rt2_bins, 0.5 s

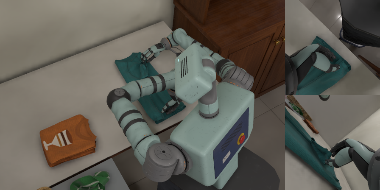R 583 -263 49, 29 58 -76, 24 73 64, 20, tips 13 23 104, 18 55 105, 4 56 105. L 321 -89 39, 23 67 -70, 22 67 71, 21, tips 13 -23 105, 17 -56 105, 4 -56 105. Base. Camera -154 646 1331, 38 -46 -80, -76 -65 1

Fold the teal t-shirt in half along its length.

0 120 114 142 125 131 127 184 128 127 128 128 129 128 128 129 128 128 118 141 124 130 129 181 128 129 128 128 127 128 128 127 128 128 128 128
